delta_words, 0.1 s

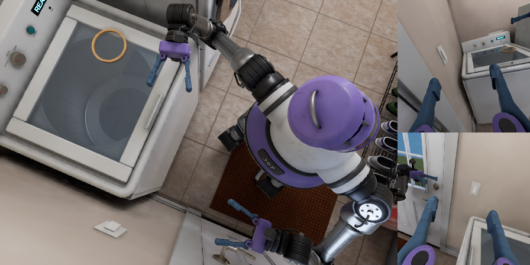R -84 798 260, -16 7 -99, -98 7 16, 100. L 78 852 -129, -94 11 33, 33 -1 94, 100. Camera 2039, 0 99 15, 100 0 0

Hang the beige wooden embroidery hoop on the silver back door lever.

R up 23 tipaway 0 L up 23 tipaway 0
